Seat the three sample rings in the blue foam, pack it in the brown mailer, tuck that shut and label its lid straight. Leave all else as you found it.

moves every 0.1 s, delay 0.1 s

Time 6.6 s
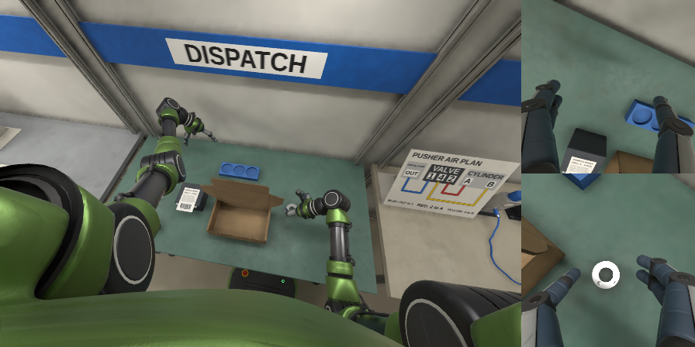C560 R536710326475584549582490557084t500449646i512550647m488550647e552658222 L420697408499600506599500511126t500575645i512426647m488426647e426625320

Rt500499500
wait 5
R501499498
hold
hold
hold
R500509499
R500520499t500506500i500496500m500496500
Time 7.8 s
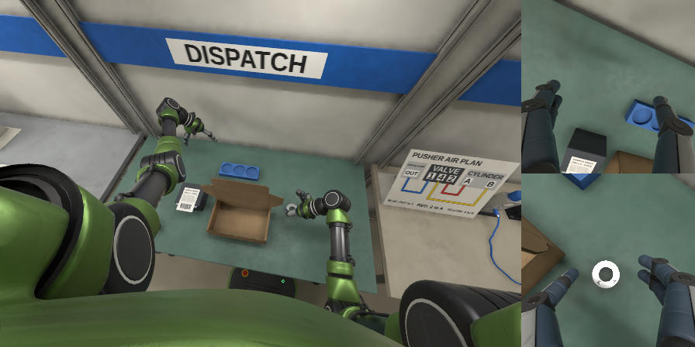C560 R536712326475584549582491557085t500449646i512550647m488550647e552658222 L420697408499600506599500511126t500575645i512426647m488426647e426625320

R499531499t500503500i500497500m500497500
R500536499t500509500i500493500m500493500
R500535499t500502500i500498500m500498500
R500530499t500509500i500493500m500493500
R500519498t500498500i500499500m500499500
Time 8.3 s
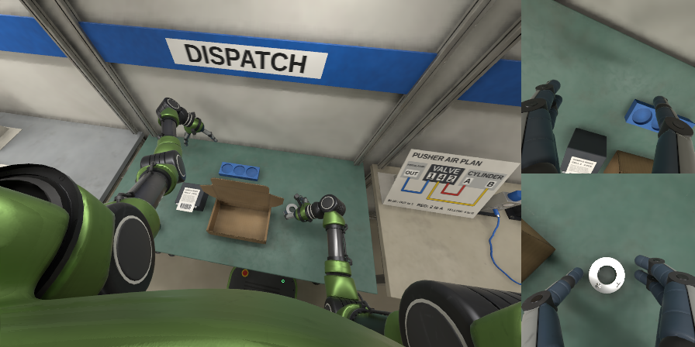C560 R536724326475584549582491557072t500456646i512545647m488545647e552658224 L420697408499600506599500511126t500575645i512426647m488426647e426625320

hold
Ri500502500m500502500
R501500499t500505500i500496500m500496500
Rt500511500i500488500m500488500
Rt500511500
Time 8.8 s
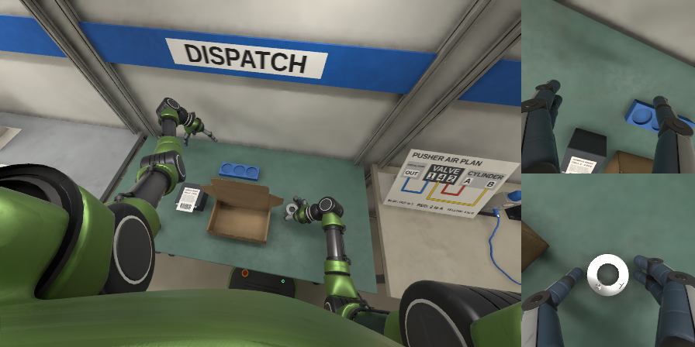C560 R536727326475584549582491557064t500459646i512540647m488540647e552658225 L420697408499600506599500511126t500575645i512426647m488426647e426625320

Rt500512500i500488500m500488500
Rt500499500i500488500m500492500
Rt500512497i500493498m500490498
Rt500524493i500486496m500480495
Rt500536486i500482493m500473491
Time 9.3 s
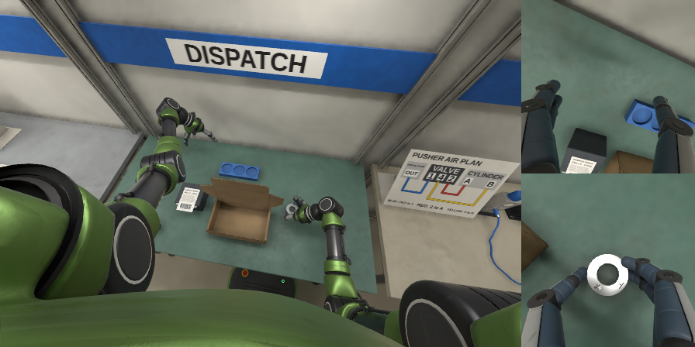C560 R536727326476584549582490557048t500465645i512526646m488534647e552658225 L420697408499600506599500511126t500575645i512426647m488426647e426625320

Rt500533488m500472491
Rt500533488i500479493m500468490
Rt500531489
Ri500477492m500466489
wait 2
R501487499
R502474502500499500500
R507464516500496500500
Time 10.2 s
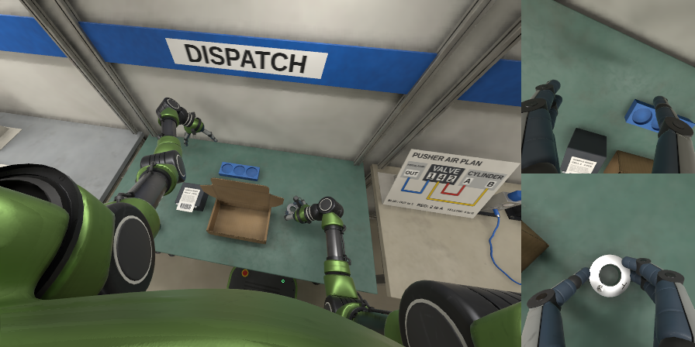C560 R536725326476584549582490557047t500468644i512527646m488536647e552658224 L420697408499600506599500511126t500575645i512426647m488426647e426625320

R510462531500493500500
R500467546500491500500
R484473554500491500500
R465481554500492500500
R453487551500494500500
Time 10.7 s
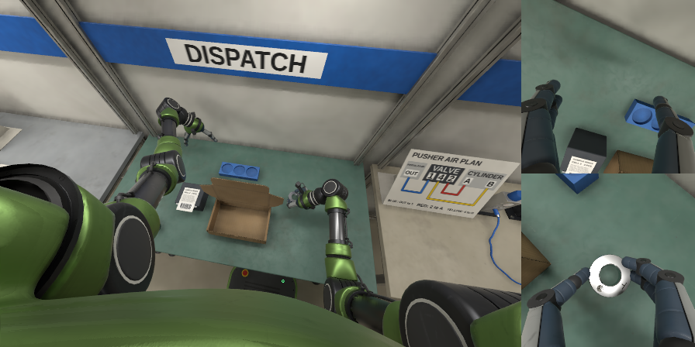C560 R533712343470584546575490566047t500468644i512527646m488536647e554658243 L420697408499600506599500511126t500575645i512426647m488426647e425625320

R445491545
R441494542
R439496539501501500500
R439498538501503500500
R439500538501506500500
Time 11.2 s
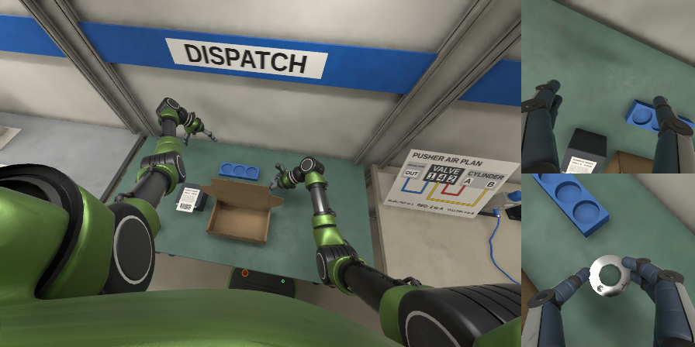C560 R509710361470584545574490567047t500468644i512527646m488536647e549652262 L420697407499600506599500511126t500575645i512426647m488426647e426626319

R439501537501508501500
R441502535501509501500
R448502531500510501500
R465501521
R482499510
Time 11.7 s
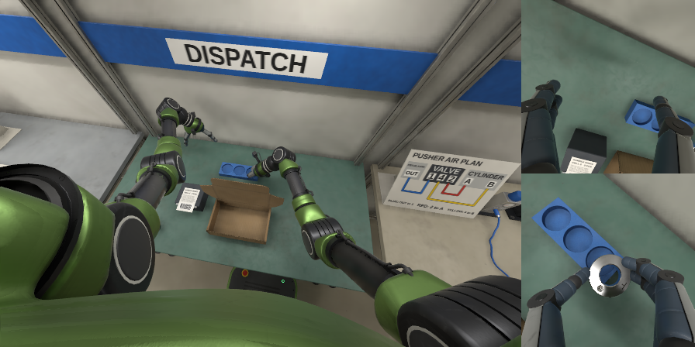C560 R488711375475584548580490559047t500468644i512527646m488536647e539644277 L420697407499600506599500511126t500575645i512426647m488426647e426626319

R495498502501502500500
hold
hold
hold
hold
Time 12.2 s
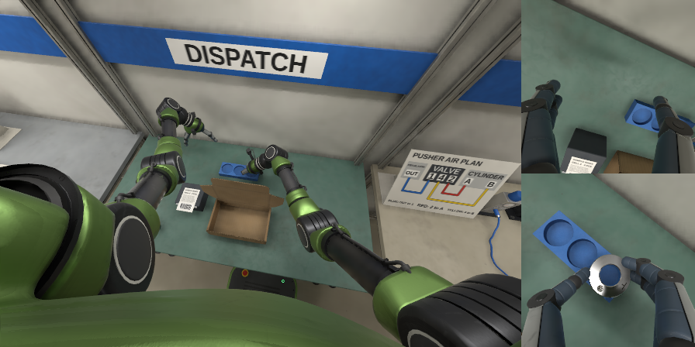C560 R485711377476584549582490557047t500468644i512527646m488536647e538643278 L420697407499600506599500511126t500575645i512426647m488426647e426626319

hold
hold
hold
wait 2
Rt500530490
R501498498
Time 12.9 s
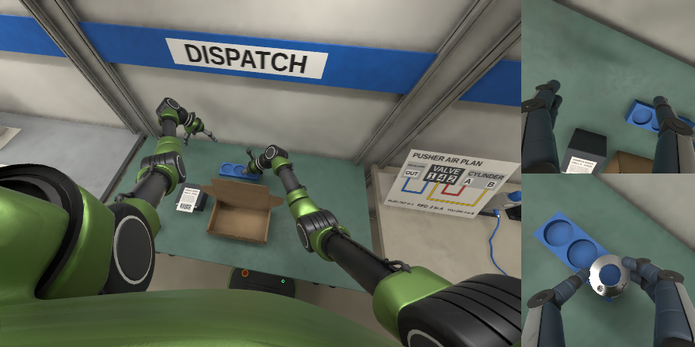C560 R485711377476583549582490557047t500468644i512527646m488536647e538643278 L420697407499600506599500511126t500575645i512426647m488426647e426626319

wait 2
R501506498
R501514498
R500520498
R500520499
R500517499
R501514498t500523494i500483495m500474493
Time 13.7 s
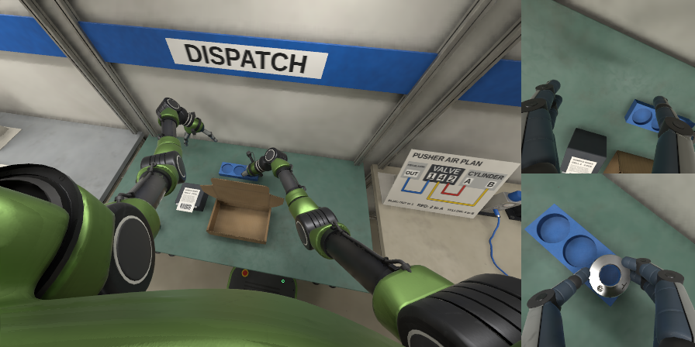C560 R485719377476583549582490557047t500468644i512527646m488536647e537641281 L420697407499600506599500511126t500575645i512426647m488426647e426626319

R501508498t500508499i500494499m500491499
Rt500499500i500501500m500501500
R501500498t500498500i500503500m500502500
Rt500497500i500504500m500503500
Rt500496500i500505500m500504500
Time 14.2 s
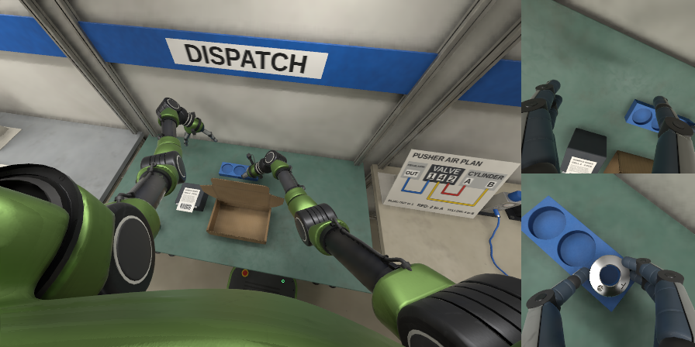C560 R485721377476583550582490557051t500466644i512528646m488538647e537640282 L420697407499600506599500511126t500575645i512426647m488426647e426626319

Rt500490500i500512500m500507499
Rt500489501i500511500m500504500
Rt500489501i500509500m500501500
Rt500491501m500499500
Rt500493501
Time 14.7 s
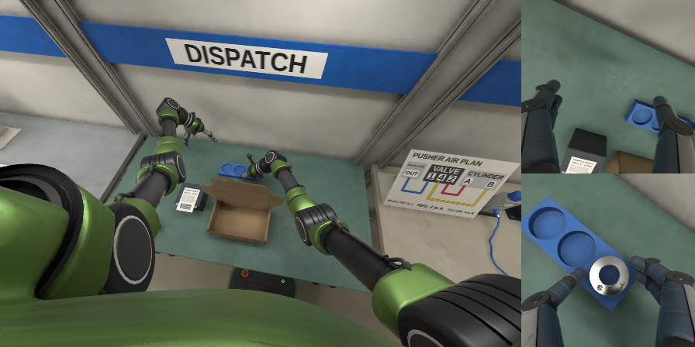C560 R485721377476583550582490557070t500455645i512541646m488543647e537640282 L420697407499600506599500511126t500575645i512426647m488426647e426626319

hold
hold
hold
R500494497t500498500i500502500m500501500 L492500483502498500500
R500486497t500497500m500502500 L483502467504497500500t500497500i500503500m500503500
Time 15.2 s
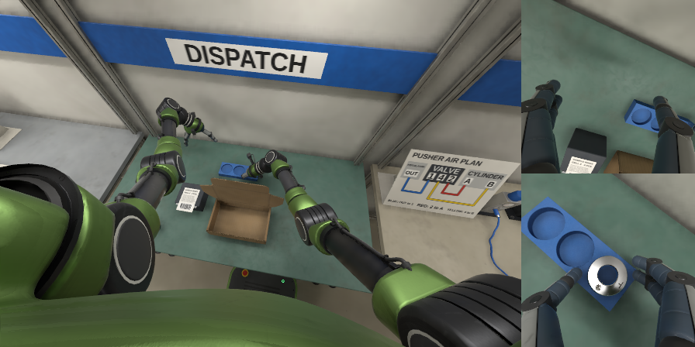C560 R485720377475584549582491557073t500452646i512542646m488543647e537640282 L419697405499600507599500512126t500575645i512426647m488426647e426626318

R500479498i500502500 L473503448505495500500t500492503i500506502m500506502
R501477498t500502500m500501500 L469502439506494500500t500497500i500503500m500503500
R501483498t500503500 L466501434507493501500t500497500i500502500m500502500
L466502432507492501500t500493502i500506502m500506502
Rt500502500 L467502433507492502500t500499499i500501499m500501499
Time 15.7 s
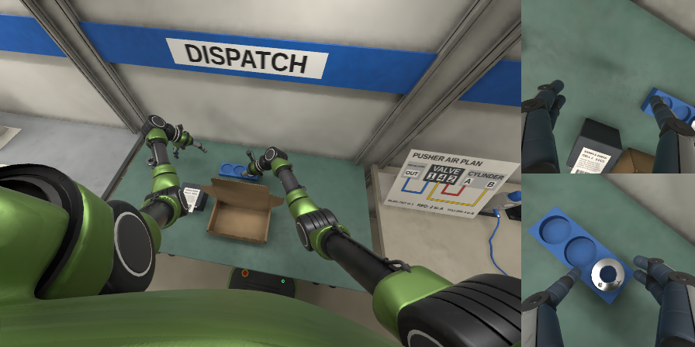C560 R485714377476583549582490557073t500454646i512544646m488544647e538643279 L407698385498599516598499520120t500568647i512431648m488431648e426646293

L467503433507492503500t500494499i500507499m500507499
L467504433507492504500t500498500i500501500m500501500
L468504432507491504500t500485502i500510502m500510502
L469505432507491505500t500497499i500503499m500503499
L471506432507491505500t500494498i500508499m500508499
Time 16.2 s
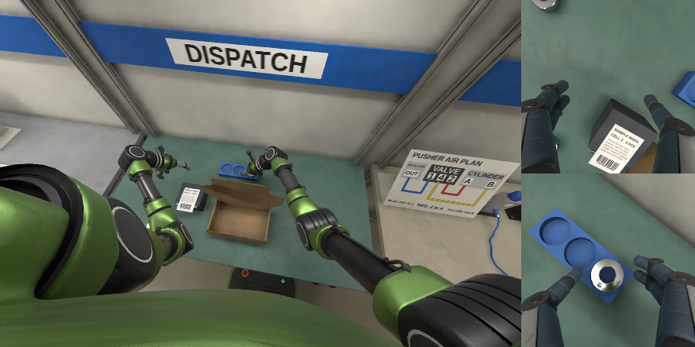C560 R485714377476583549582490557072t500455646i512544646m488544647e538642279 L393700358491596525595500531099t500557648i512441648m488441648e432656268

L472507432507490506500t500497498i500507498m500507498
L473509432507490507500t500495500i500503500m500503500
L474510432508490508500t500481500i500513501m500513501
L474512431508490509500t500499500i500501500m500501500
L476514431508490509500t500488500i500511500m500511500
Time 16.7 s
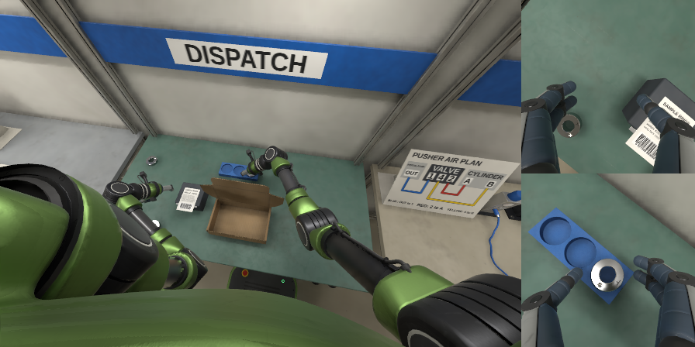C560 R485714377476583549582490557072t500455646i512544646m488544647e538642280 L380704328477591535589505545079t500547646i512451647m488451647e445659251

L477515432508490510500t500506499i500498499m500498499
L479516437507490509500
L482514446507491509500
L488510464
hold
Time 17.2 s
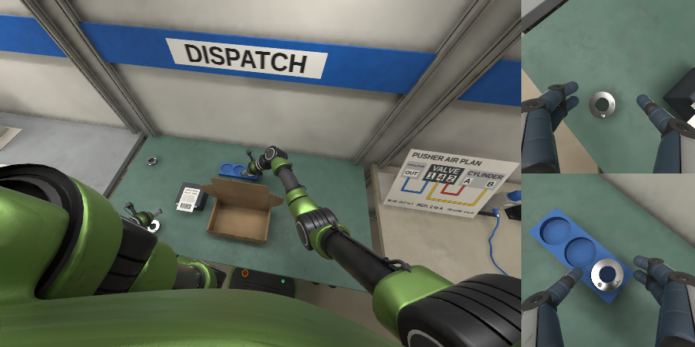C560 R485714378476583549582490557072t500455646i512544646m488544647e538642280 L371710307464584541582509556084t500551645i512450647m488450647e458657246

L498502493
hold
L500500498500499501500
L501499499
hold
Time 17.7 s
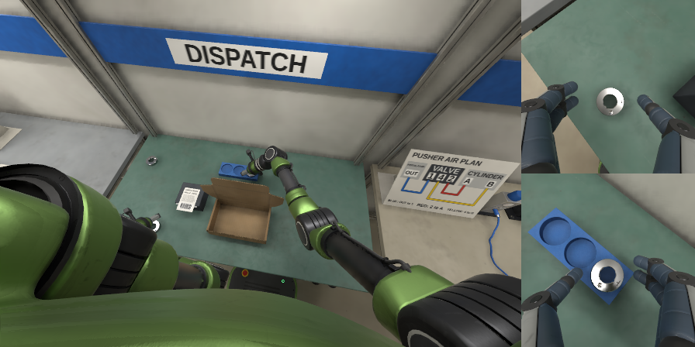C560 R485714378476583549582490557072t500455646i512544646m488544647e538642280 L371710306462583540582510557084t500551645i512450647m488450647e460657246

L501499499500500500500
L501499499
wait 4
L501498498
hold
hold
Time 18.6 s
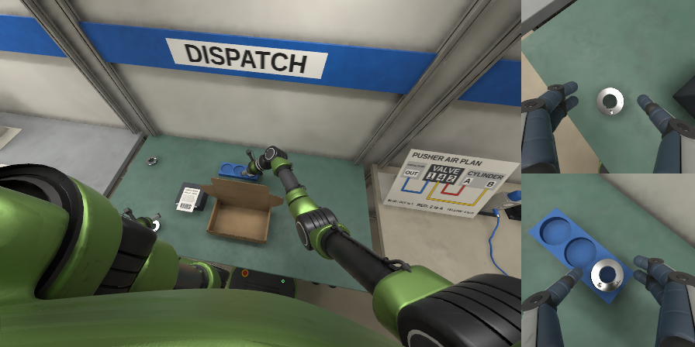C560 R485714378476583549582490557072t500455646i512544646m488544647e538642280 L371710306462583540582510557084t500551645i512450647m488450647e460657246

hold
L501509499i500501500m500501500
L501520499t500498500i500503500m500503500
L501531499t500493500i500505500m500505500
L501537499t500496500i500503500m500503500
L501536499t500493500i500505500m500505500
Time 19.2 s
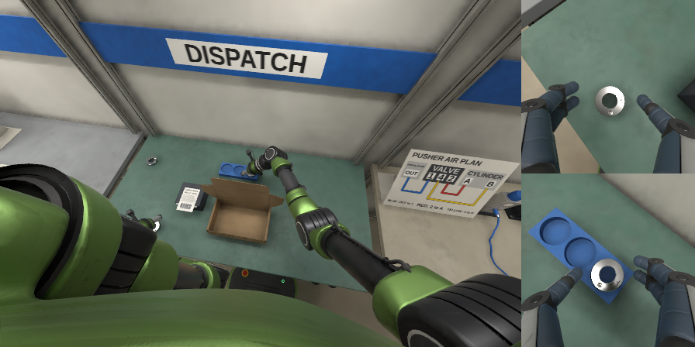C560 R485714378476583549582490557072t500455646i512544646m488544647e538642280 L371718306462584540582510557076t500547645i512453647m488453647e459657246

L501530499t500484498i500513499m500513499
L501519499t500501500i500501500m500501500
Lt500505500
Lt500509501
Lt500494500i500505500m500505500
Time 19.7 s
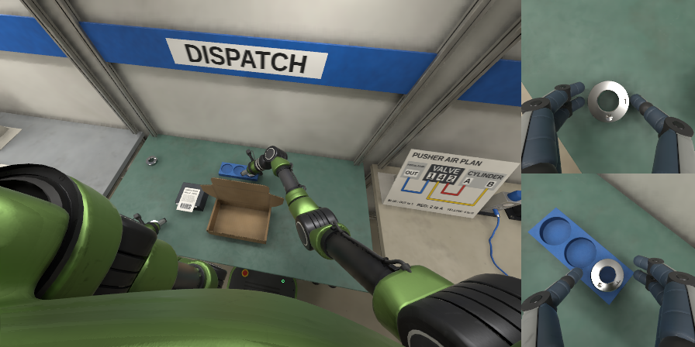C560 R485714377476583549582490557072t500455646i512544646m488544647e538642280 L371727306462583540582510557071t500544645i512457647m488457647e458658247

Lt500488500i500512500m500512500
Lt500488500i500512500m500512500
Lt500488500i500512500m500512500
Lt500501500i500512500m500500499
Lt500488497i500507498m500510498
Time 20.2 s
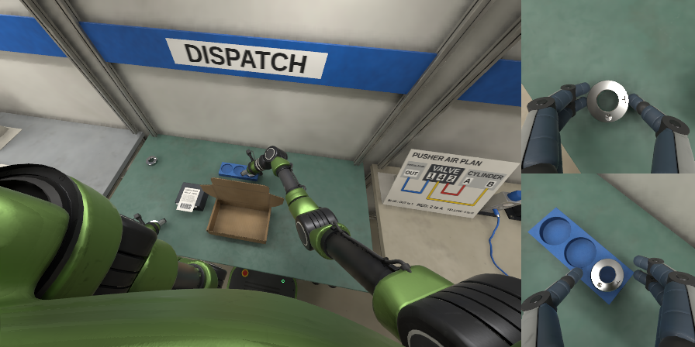C560 R485714377476583549582490557072t500455646i512544646m488544647e538642280 L371727306462583540582510557052t500536646i512469647m488464647e457658247

Lt500476492i500513496m500521495
Lt500465487i500517494m500529492
Lt500468488i500519494
Lt500468488i500522493m500532491
Lt500468489
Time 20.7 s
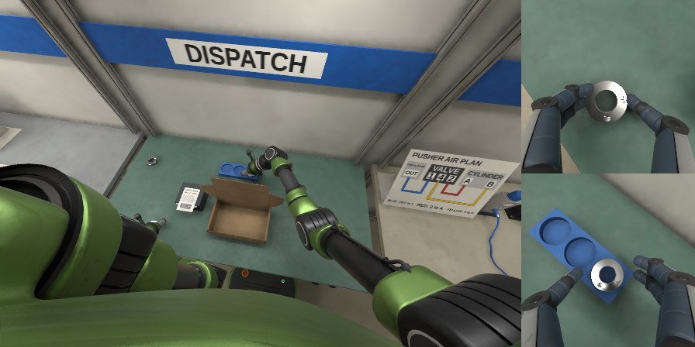C560 R485714377476583549582490557072t500455646i512544646m488544647e538642280 L371727306462583540582510557048t500533644i512472646m488464646e458658247

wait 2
R514491496501502501500 L501487499
R527482492503505501500 L502474501500501500500
R543472488504507501500 L506460511500506500500
R551467485506509501500 L513453523500511500500
R556464484506510501500 L520453536500515500500
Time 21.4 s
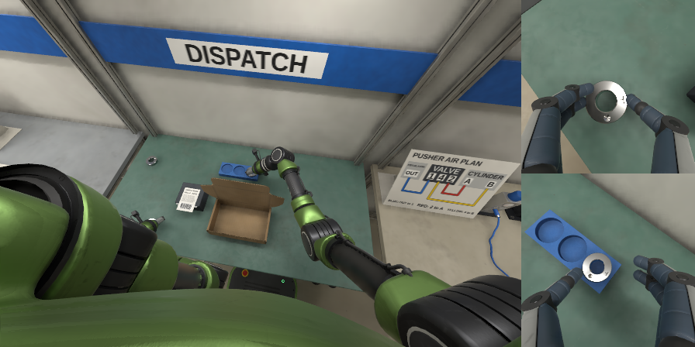C560 R498705374479581555586489550072t500455646i512544646m488544647e544649270 L374715310465584542586510551048t500533644i512472646m488464646e458658246

R557463483506510501500 L526457545501517500500
R558463484506511501500 L532463550501517500500
R558463484506511501500 L535467552501517500500
R558463484506511501500 L539469552500517500500
R558462484507510502500 L542471550500517500500
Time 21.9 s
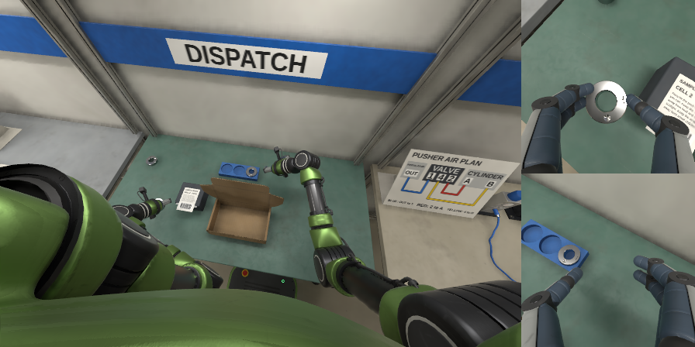C560 R522690368487575564593487535072t500455646i512544646m488544647e551655254 L387701331476584549595510529048t500533644i512472646m488464646e453658245

R557463484507510502500 L545472549501516500500
R557463484507510501500 L548474547501515500500
R557463484506511501500 L550476545501514499500
R556463484506511501500 L552477543501514499500
R551467486505510501500 L555479541501514499500
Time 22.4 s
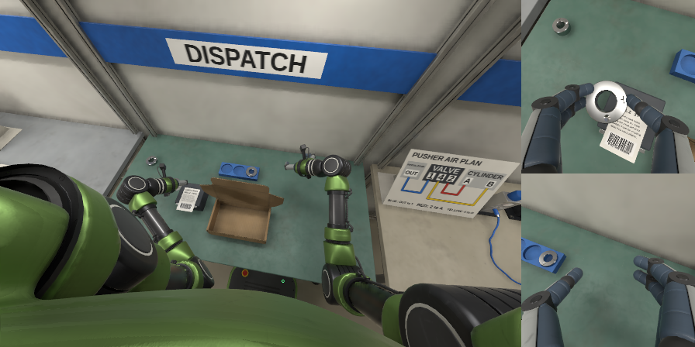C560 R543676363494570572597486522072t500455646i512544646m488544647e555658244 L405692349485584553599510511048t500533644i512472646m488464646e446659249

R543472488505508501500 L557480539501513500500
R528482492503505500500 L560482535501512500500
L562483532501512500500
L564485528500511499500
L566486525500511499500
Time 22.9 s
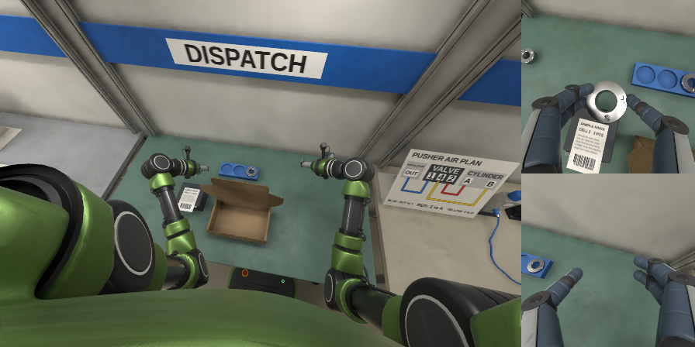C560 R554669360499566575598486514072t500455646i512544646m488544647e555658241 L432685364495584554599510493048t500533644i512472646m488464646e443658255

L568488520500510499500
L569489516501510499500
R501499498 L570491509501509499500
L571492504501509500500
L571494498501508500500
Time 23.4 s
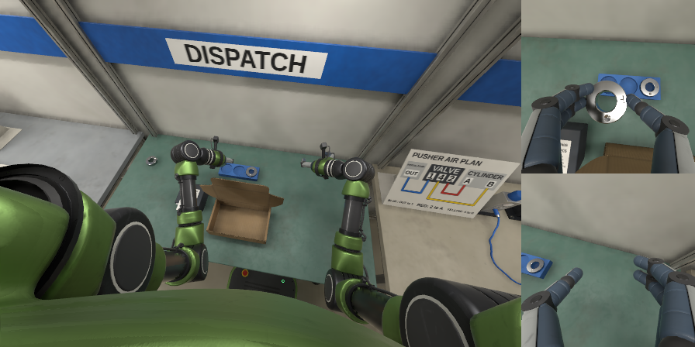C560 R554669360499567575598486514072t500455646i512544646m488544647e555658240 L458682369502584555598510481048t500533644i512472646m488464646e444658259

L570496492500507500500
L564498486500506499500
L554499483500505499500
L535499486
L518499491
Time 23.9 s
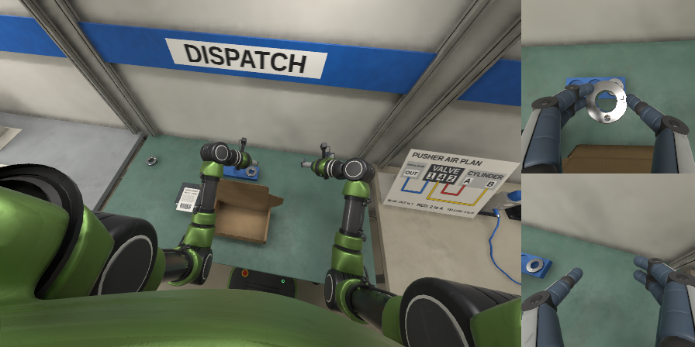C560 R554669360499566575598486514072t500455646i512544646m488544647e555658241 L483681365506584554596510473048t500533644i512472646m488464646e446658258

hold
hold
hold
hold
hold
R499499499
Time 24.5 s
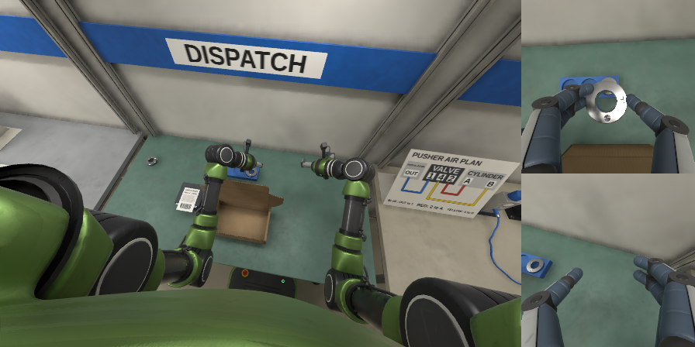C560 R554669360499566575598486514072t500455646i512544646m488544647e555658241 L484681364507584554596510473048t500533644i512472646m488464646e446658258

hold
hold
R499500499
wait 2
B500502500
B502509500
B504519500
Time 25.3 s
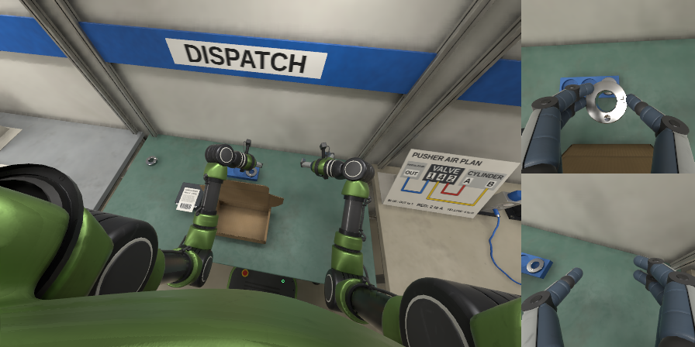C560 R553669360499566575598486514072t500455646i512544646m488544647e554658241 L484681364507584554596510473048t500533644i512472646m488464646e445658258

B506529501
B507538501
B509546501
B511554501
B512559502
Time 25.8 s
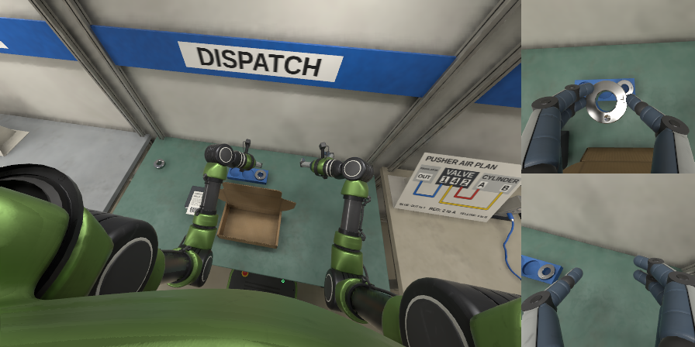C560 R553669360499566575598486514072t500455646i512544646m488544647e551658242 L483681365507584554596510473048t500533644i512472646m488464646e442658260

Lt500469490i500522492 B512563502
B513566501
B514568501
B513567502
B512565502
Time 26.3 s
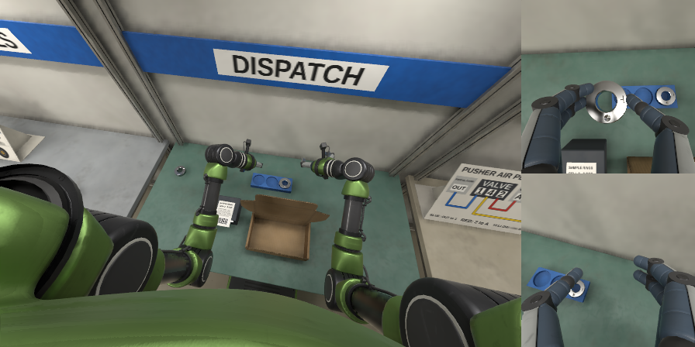C560 R554669360499566575598486514072t500455646i512544646m488544647e552658242 L484681365507584554596510473048t500533644i512472646m488464646e443658259

B512561501
B512556501
B510550501
B508542501
B506533501
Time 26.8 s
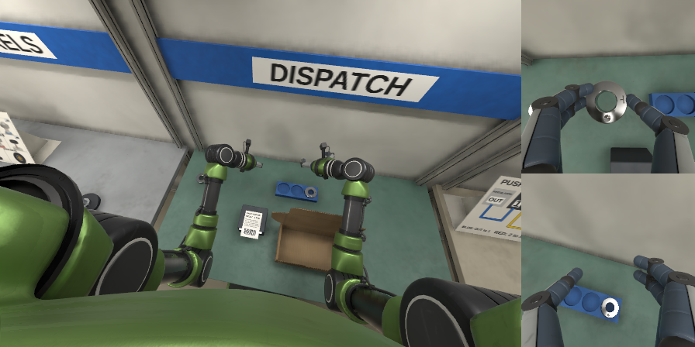C560 R554669359499567575598486514072t500455646i512544646m488544647e556658240 L485681364507584554596509473048t500533644i512472646m488464646e447658257

B505524501
B503514500
hold
hold
R503499498
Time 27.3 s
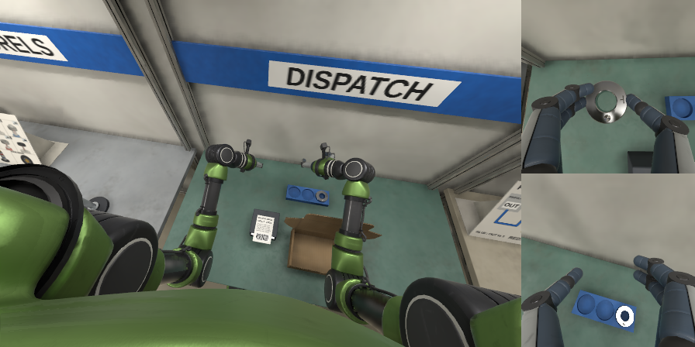C560 R554669359499567575598486514072t500455646i512544646m488544647e556658240 L485681364507584554596509473048t500533644i512472646m488464646e447658257

hold
hold
hold
L511508495500504500500
L527517490500508500500
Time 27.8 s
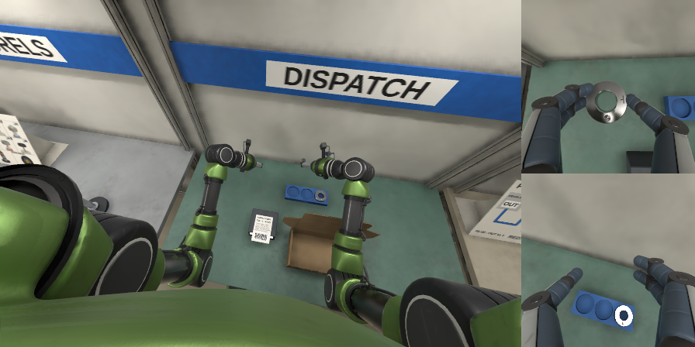C560 R554669360499567575598486514072t500455646i512544646m488544647e556658240 L485682364507584554596510472048t500533644i512472646m488464646e446658258

L544527484500512500500
L552533481500514500500
L557536480500515500500
L558537479500516499500
L560535480500515499500
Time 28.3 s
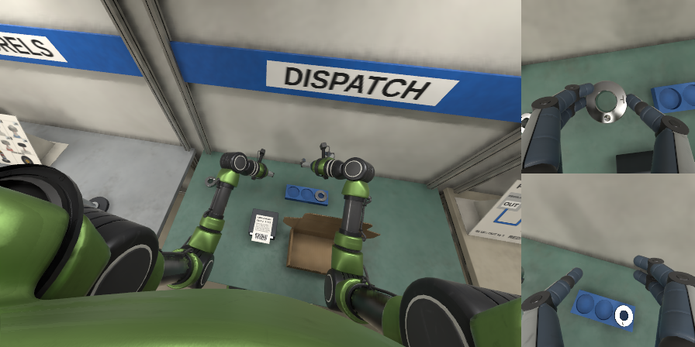C560 R554669360499566575598486514072t500455646i512544646m488544647e555658241 L505695358517584552589510455048t500533644i512472646m488464646e447658258

L561534480500515499500
L563531481500514499500
L563528482501513499500
L558523485500511500500
L550518488500509500500
